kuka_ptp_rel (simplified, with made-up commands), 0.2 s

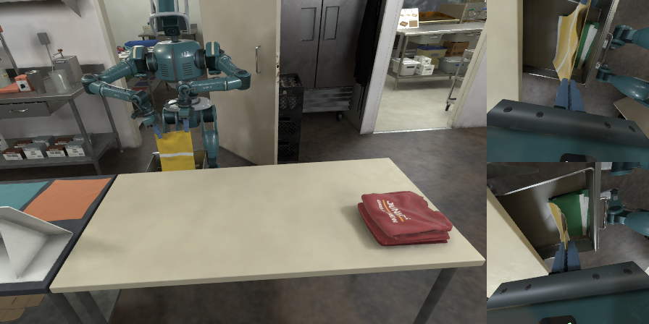R joints 81 36 -95 103 86 -68 -23, 440 -70 913, 1 26 -97, -100 -1 -2, 3. L joints 78 30 -84 101 81 -88 -19, 441 71 942, 0 -8 -100, -100 0 0, 3. Torso joints 423. Base. Camera 1708 356 1524, -85 0 -53, 2 100 -5

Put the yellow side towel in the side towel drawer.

R: PTP_REL {A1 -1.12, A2 0.92, A3 -0.75, A4 2.86, A5 -2.20, A6 0.90, A7 2.29}
R: GRIP(0.0)
L: PTP_REL {A1 -1.35, A2 0.82, A3 -0.68, A4 3.05, A5 -1.46, A6 0.71, A7 2.27}
L: GRIP(2.5)
